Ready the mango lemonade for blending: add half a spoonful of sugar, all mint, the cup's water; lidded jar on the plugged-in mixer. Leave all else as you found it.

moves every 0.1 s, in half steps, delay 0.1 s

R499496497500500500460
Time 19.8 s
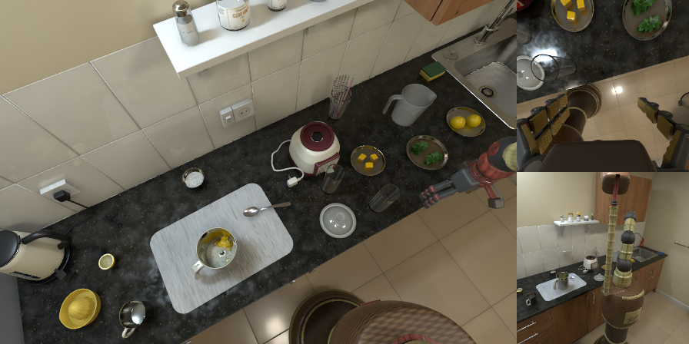C565 R633717325500600500597500524132e606571258

R493490496500500500460
R480480495500500500460
R464464491
R446450487
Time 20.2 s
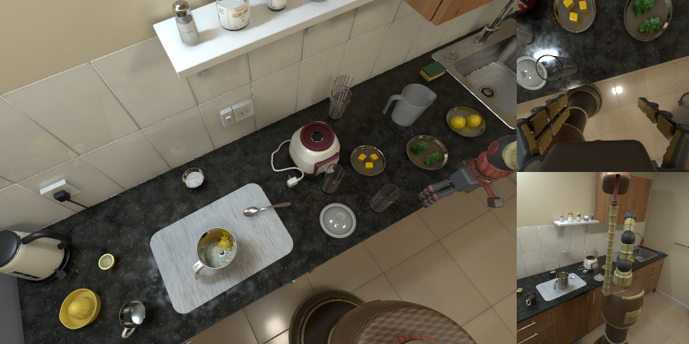C565 R631715325500600500597500524131e604570257

R432440484500500500460
R421436483500500500460
R415438482499498502460
R411444482499498502460
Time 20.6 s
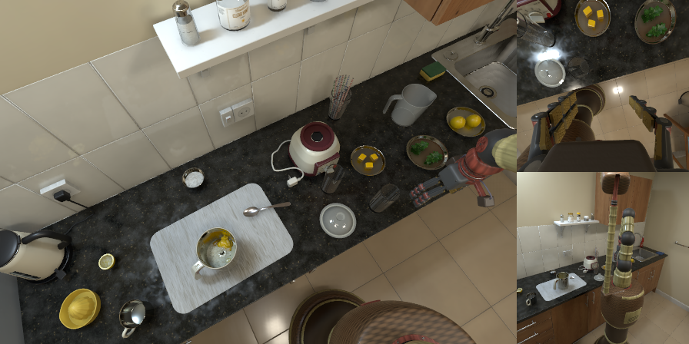C565 R615702322501600501597499524101e596563247

R406454482499498502460
R402460482499498502460
R400466482499498502460
R400468482499496502460
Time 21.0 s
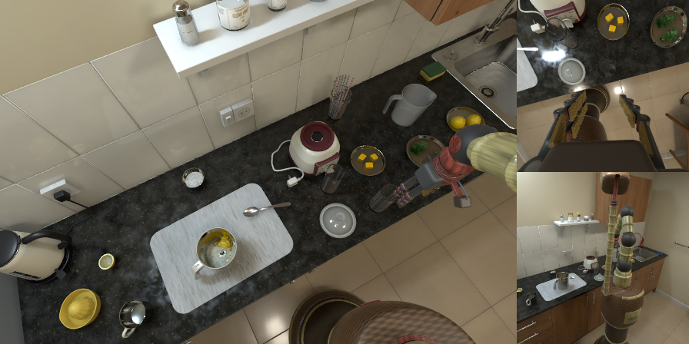C565 R595693318501600501597499525064e587558237

R400470482499496502464
R400472482498496504500
R400472482
R402472482499496502500
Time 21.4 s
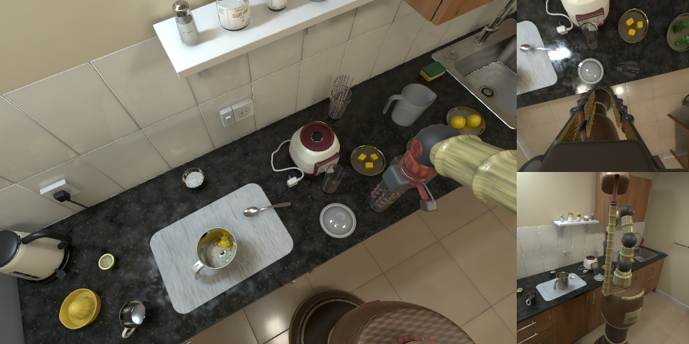C565 R569686314501600500596499528024e581556229

R402472482
R400470482500498504500
R405472484500496504500
R413474486
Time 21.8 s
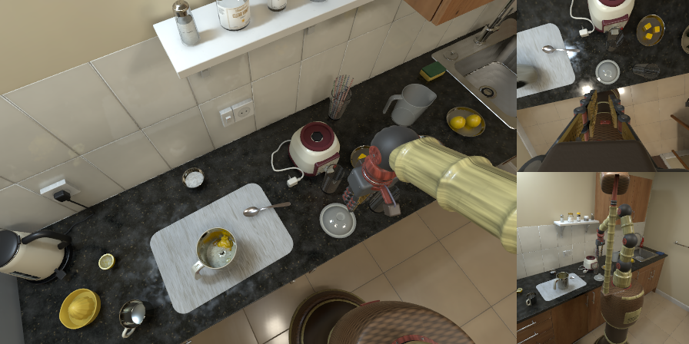C565 R547680310501600501595499530024e577555226

R433480487
R455484491499498502500
R478490496
R492496498
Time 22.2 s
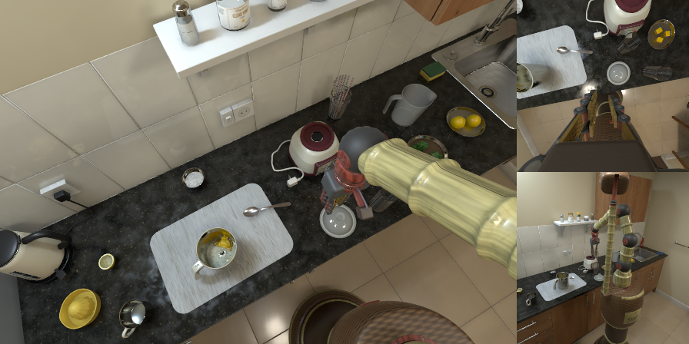C565 R536677308501600501595499532024e575555226

R501498498
R504498497499500502500
hold
B503504500
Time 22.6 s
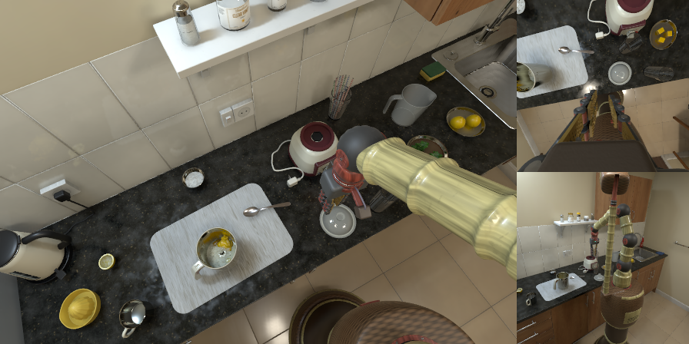C565 R536678308500600500595500532024e575555226

B511515500
B520527500
B525533499
B523531499
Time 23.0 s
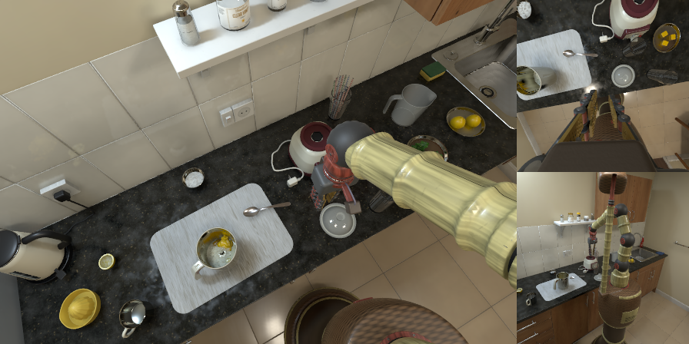C565 R525678313500600500595500531024e563555232

B517523500
hold
hold
hold
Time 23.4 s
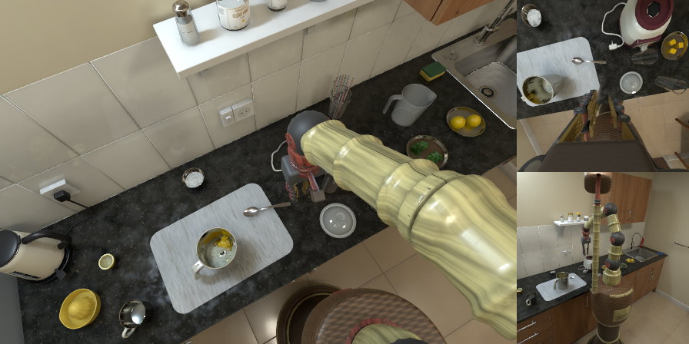C565 R518678316500600500595500532024e558555232

hold
hold
hold
R495500502
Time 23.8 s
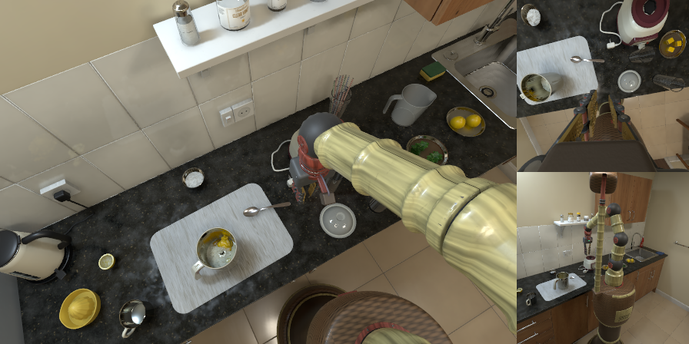C565 R518678316500600500595500532024e556555234

hold
hold
hold
R502504501497506501500
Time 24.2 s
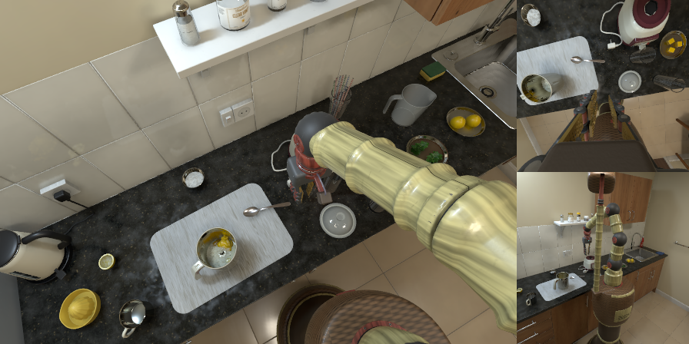C565 R518677316500600500595500532024e557555233

R496512504495512502500
R494522508491520505500
R495526511489528508500
R497530510488532507500
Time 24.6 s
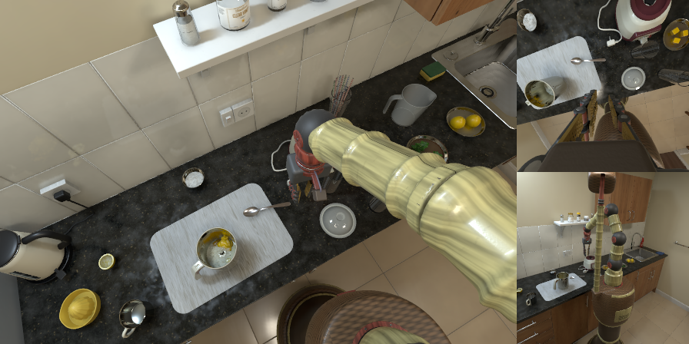C565 R517682318496600494598505517024e555557240

R498532508488534507500
R496534509487534509500
R494534508487534509500
R493534510487534509500
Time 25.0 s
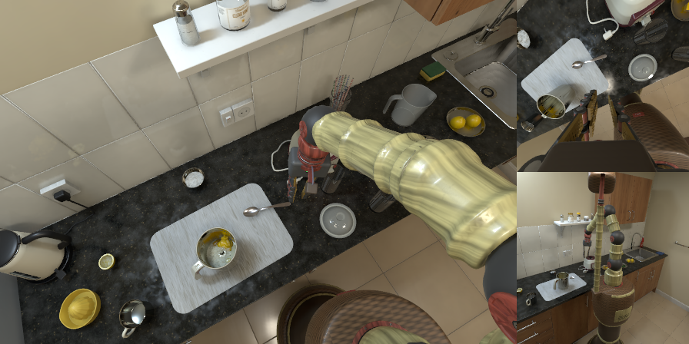C565 R515689320489598486599510494024e553559248

R493532510488534510500
R495532511488534507500
R495532511488534507500
R495534511487534509500
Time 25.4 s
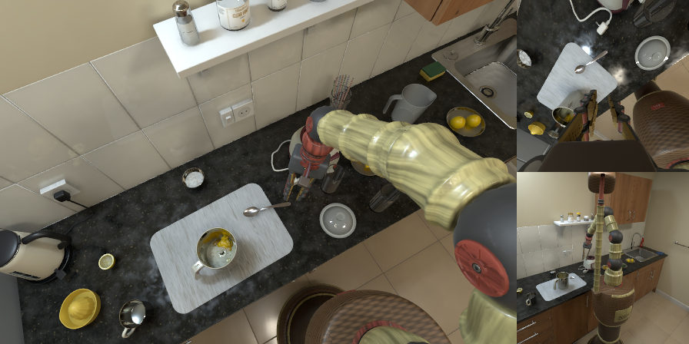C565 R513698323478595480592514464024e552565260

R495534511487534509500
R495534511487534509500
R493532510489534508500
R493532510489534508500
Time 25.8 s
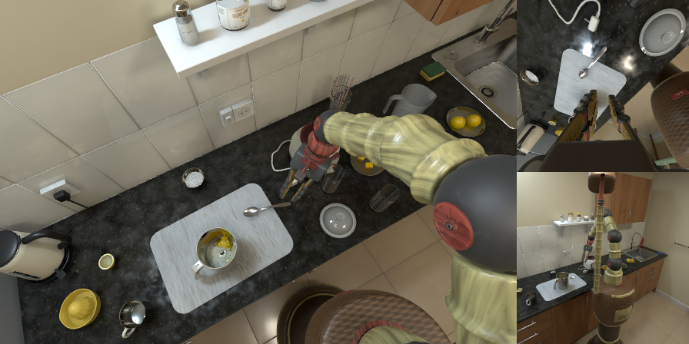C565 R511706326468592477581514443024e553569266

R495532511487534509500
R495534511487534509500
R494532513487534509500
R494532513487534509500
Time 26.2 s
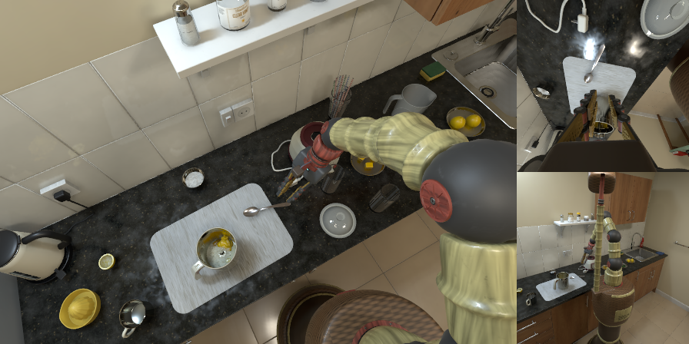C565 R509715329455586478560511420024e554575276

R495534511488534507500
R495536511488536507500
R492540512488534507500
R485558513489532508500
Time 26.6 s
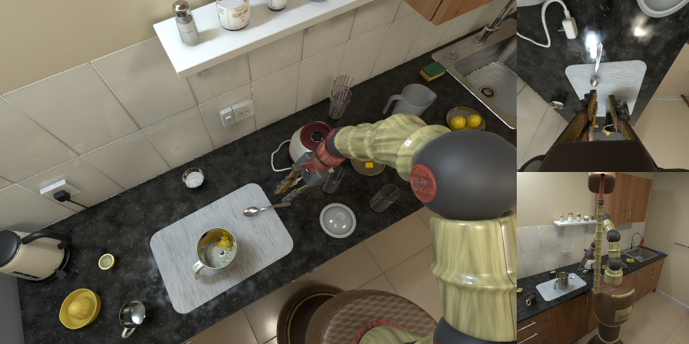C565 R507722331446582481539505408024e555580281

R480578513490528506500
R479584510493518505500
R479580505498508504500
R485560504
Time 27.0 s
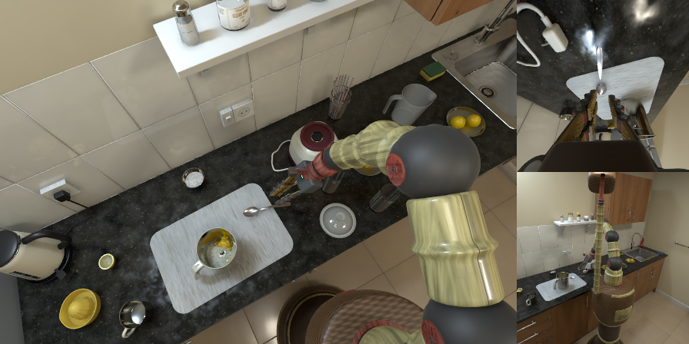C565 R503739334440579485523499403024e554592291

R491538500
R496514498
hold
hold
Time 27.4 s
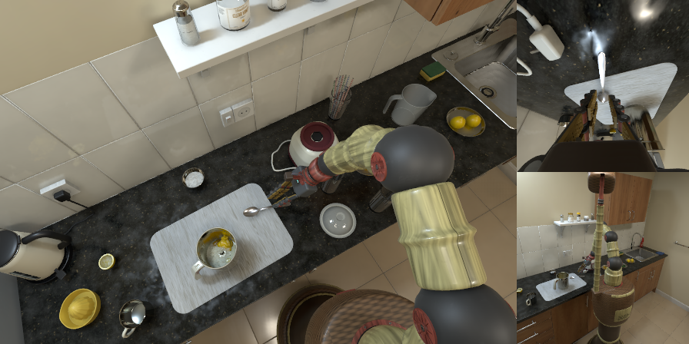C565 R501747335440578486523500403024e552599296

hold
hold
hold
R504496497
R504494497
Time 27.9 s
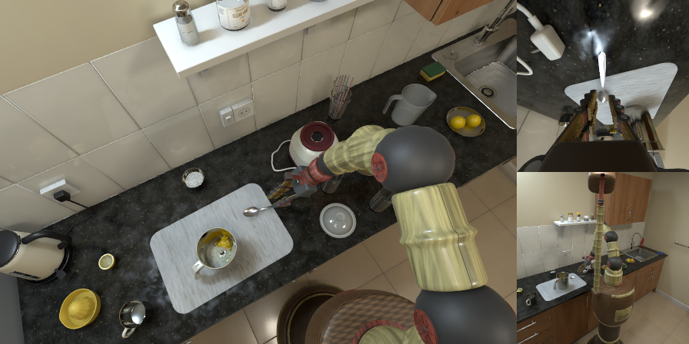C565 R501747335440579486523500403024e552599296

hold
hold
hold
R502498496
R500504496
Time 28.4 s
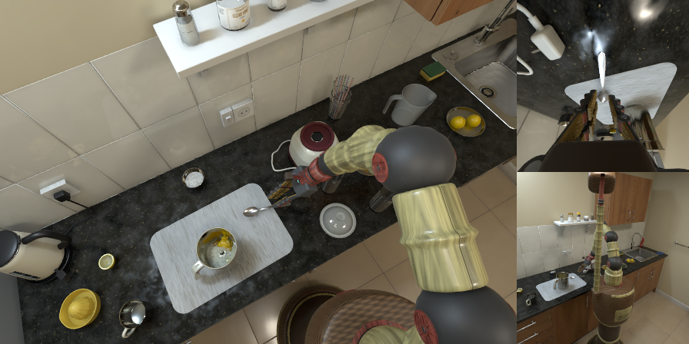C565 R501747335440579486523500403024e552599295

R500506496
R499508497
R499508497
R500508496
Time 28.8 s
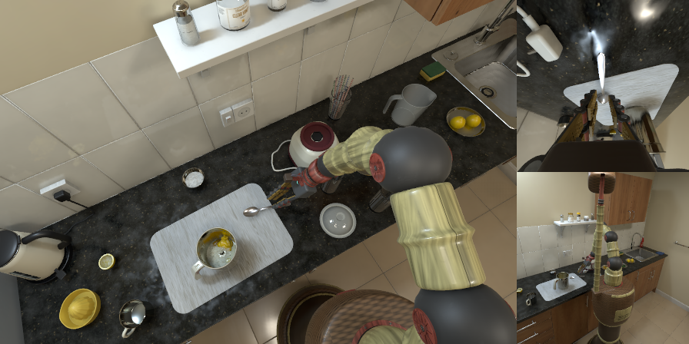C565 R500749334440579486523500403024e551601296

R500506496
R500508496
R499508497
R499508497
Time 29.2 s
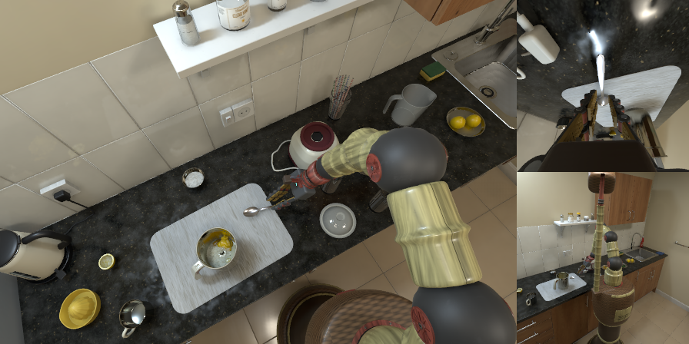C565 R500751334440579486523500403024e551602297

R499506497
R499508497
R499508497
R500508496
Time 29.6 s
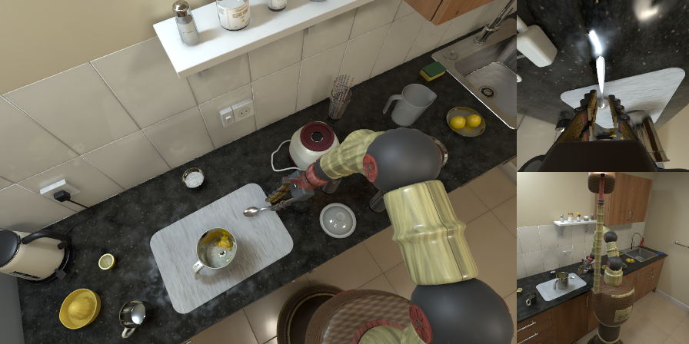C565 R499754334440579486523500403024e550605298

R502508496
R502508496
R502506496
R501506498
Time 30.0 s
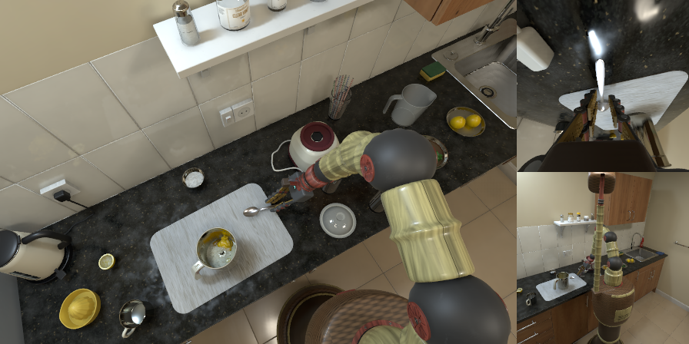C565 R499756333440579486523500403024e550606299

R501506498
R501506498
R503506499
R503506499
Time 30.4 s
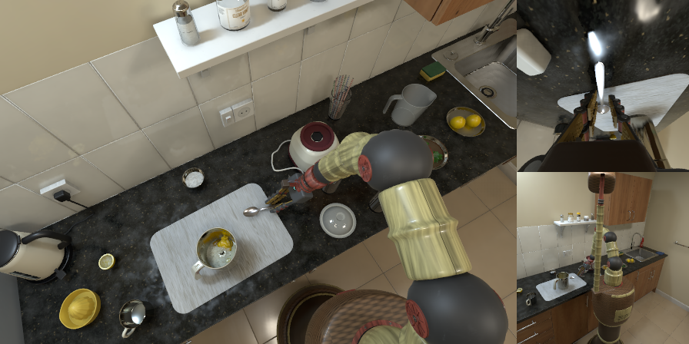C565 R499759333440579486523500403024e549608300

R503506499
R503508499
R502508496
R502496496
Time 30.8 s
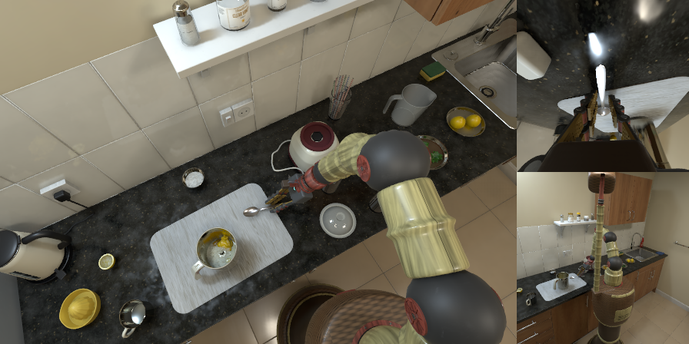C565 R499760334439578486523501403024e549609301

hold
hold
hold
hold
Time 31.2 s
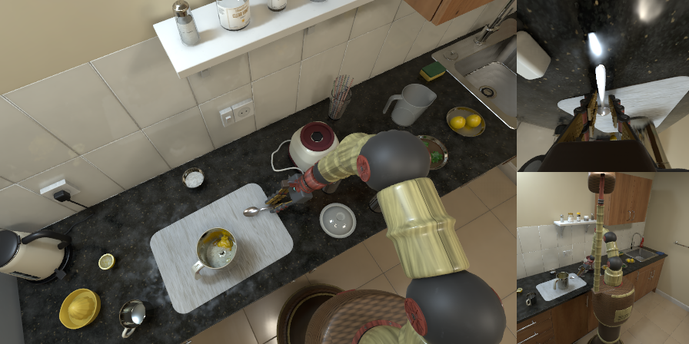C565 R498760334440579486523500403024e549609300

hold
R502498496500500500476
hold
hold
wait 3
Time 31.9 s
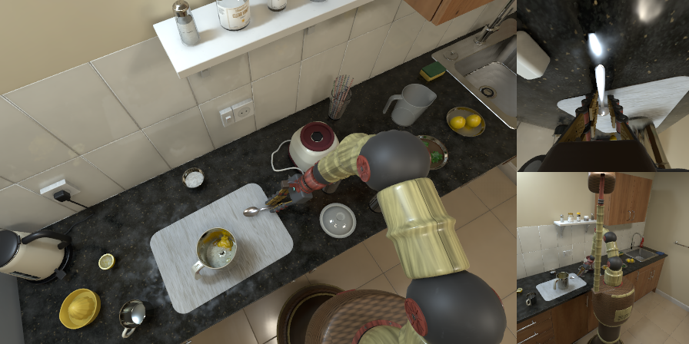C565 R498760333440579486523500403012e549609300

hold
hold
hold
hold
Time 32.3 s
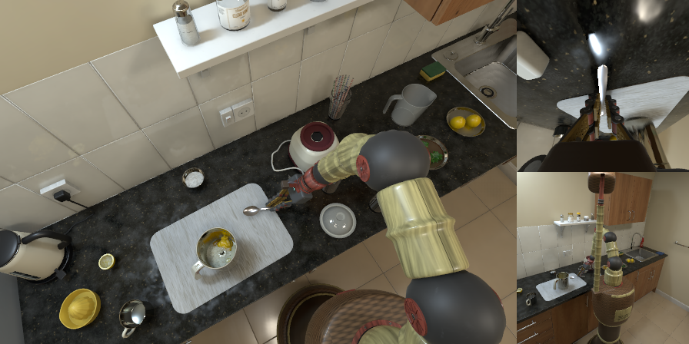C565 R498760333440579486523500403008e549609300

hold
hold
hold
hold
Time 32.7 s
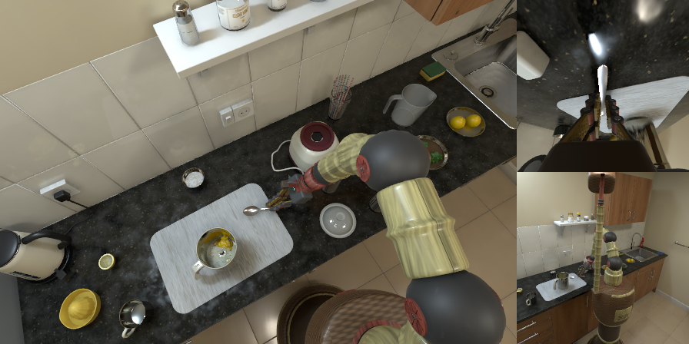C565 R498760333440579486523500403007e549609300

R501498498
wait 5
R504496497
hold
hold
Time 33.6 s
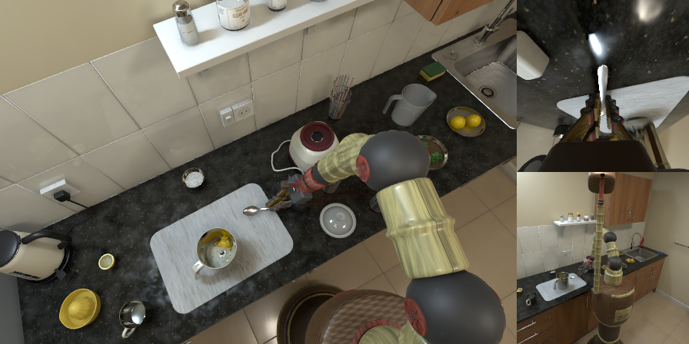C565 R498760333440579486523500403007e549609300

R504484497
R501466498
R497444501
R491428505501502498500
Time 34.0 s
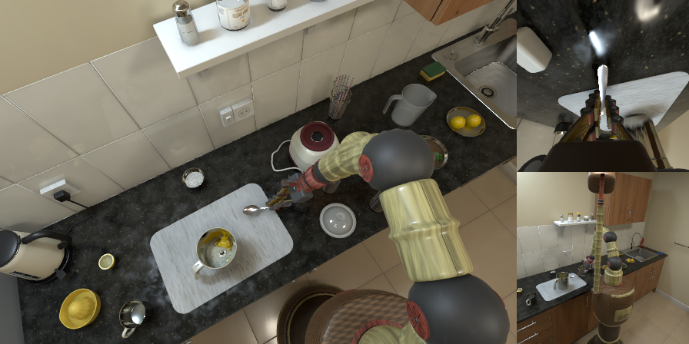C565 R498754333440579486523500403007e549604298

R474424512500504496500
R454432522499506493500
R437448533498510490500
R428464538498512490500
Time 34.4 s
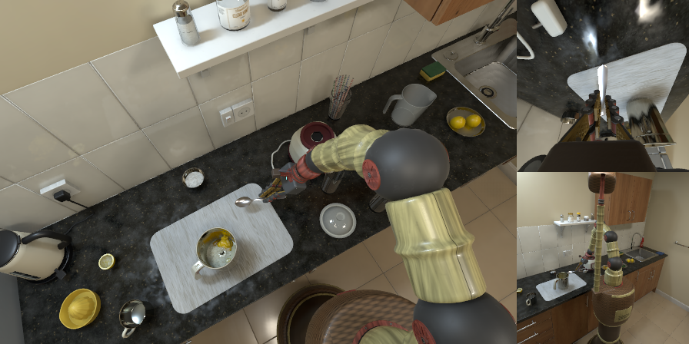C565 R489740338444582489517499402007e544594291

R424470540501512489500
R424472540501512489500
R425470539503512490500
R428470538503514490500
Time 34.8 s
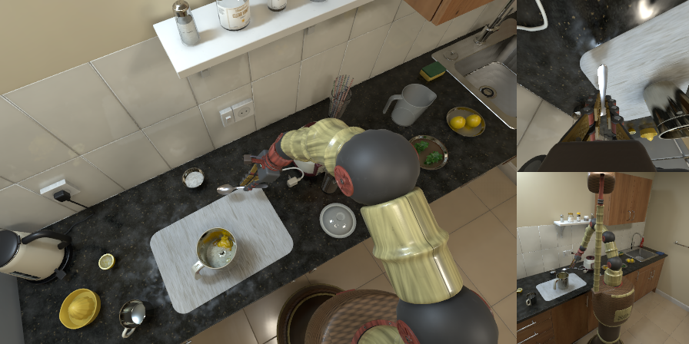C565 R473735346450586493510498400007e535593290

R427470540501514489500
R426472537501512489500
R430474537501512489500
R437474532500512491500
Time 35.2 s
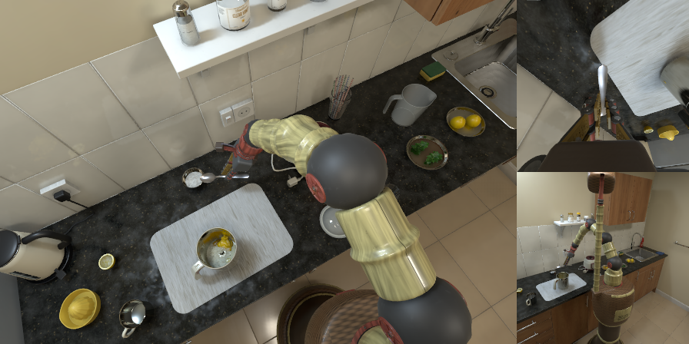C565 R456730355457590498500498400007e525594289

R454478524501508494500
R472484515502506496500
R488490505
hold
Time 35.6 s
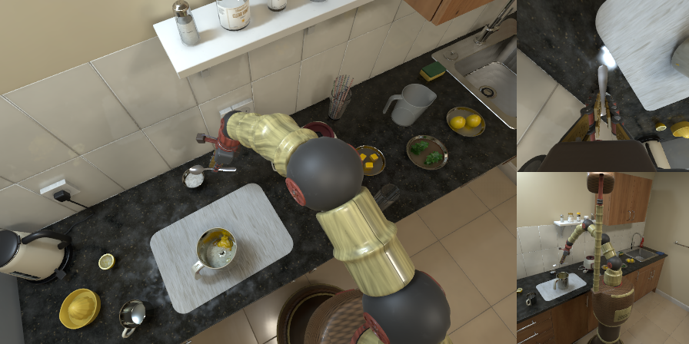C565 R446726360462592501494498400007e518596289

hold
R501500498500500496500
R494502499498500486500
R487506500496498476500
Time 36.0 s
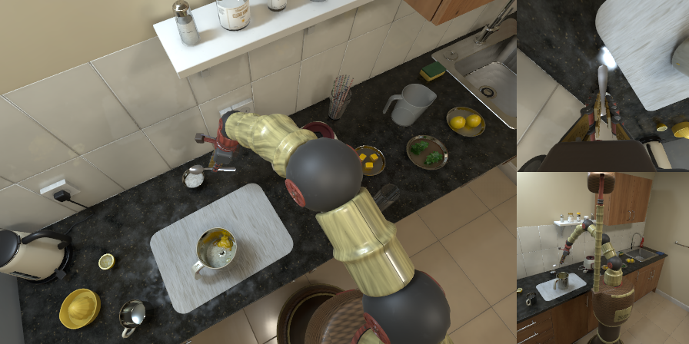C565 R446727360464593500494498400007e518596289

R481510502497498470500
R479516501497500465500
R477516502498500463500
R476516504497500465500
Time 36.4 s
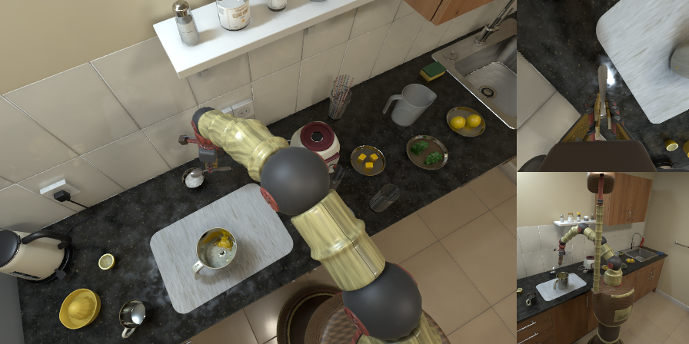C565 R440731361491600497494496400007e505608291

R477516502496500467500
R482520500497500474500
R487524498499500484500
R496526498
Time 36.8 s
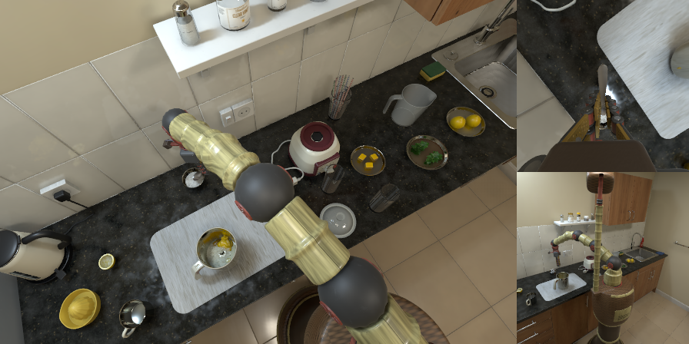C565 R436735362510599495493495400007e496622293

R502524496502500501500
R506524496502500505500
R504524497503500508500
R505522498502500514500
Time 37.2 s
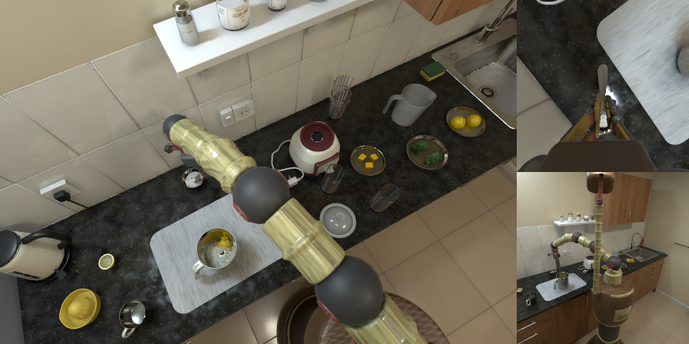C565 R436742362509599495493496400007e494627293

R506516496501500521500
R507518495502500523500
R506520496502500523500
R504520497501500525500
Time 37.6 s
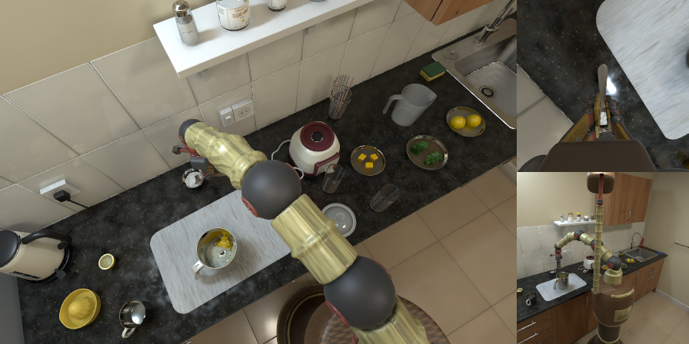C565 R436746361490600498494497400007e500620294

R504520497503500526500
R502516496503500526500
R502512496503500526500
R504506497503500526500
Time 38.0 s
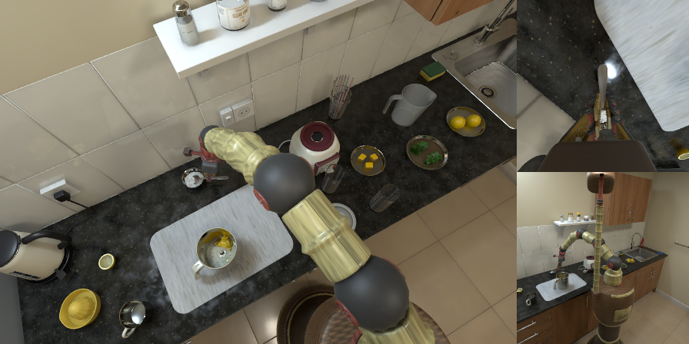C565 R436750361471596499494498400008e506617296

R508504497503500526500
R511498496503500526500
R513492497505500527500
R513488497504500529500
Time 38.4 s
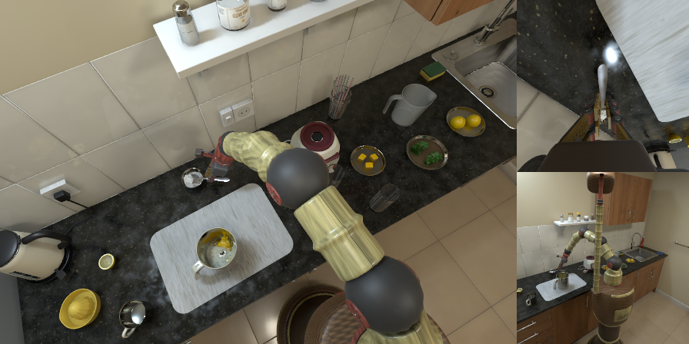C565 R437751361455589501494499400008e510615297

R512486499502500528500
R510488498503500521500
R505490498503500517500
hold
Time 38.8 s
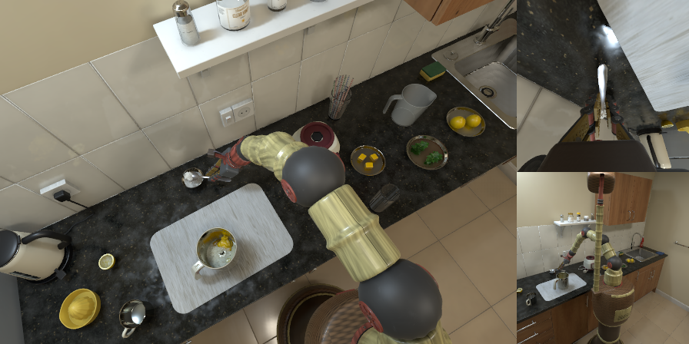C565 R439750361440580503494500400008e517616297

R503494499
hold
hold
hold
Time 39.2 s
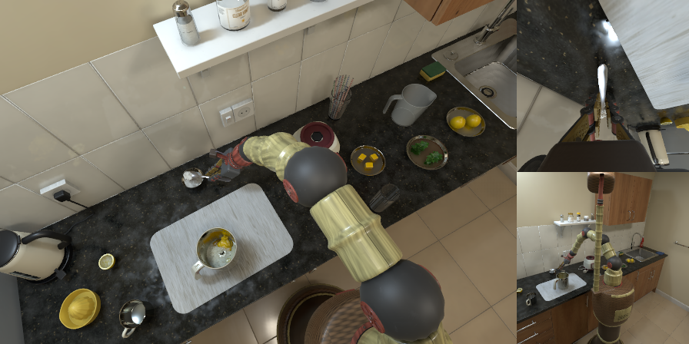C565 R439749361438579503494500400008e518616297

hold
hold
R504494497
hold
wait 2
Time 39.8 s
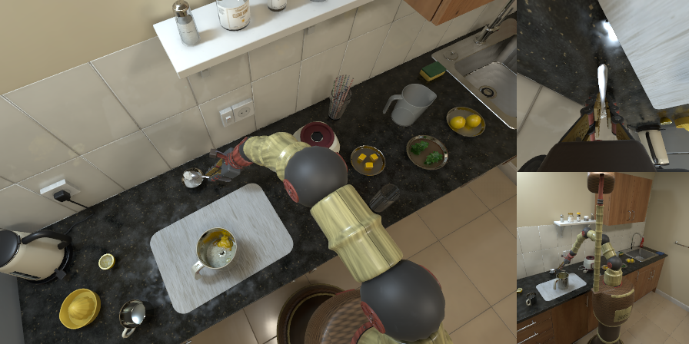C565 R439749361438579503494500400008e518616297

R505492498500500504500
R508486497502500510500
R513478497502500514500
R514472494503500517500
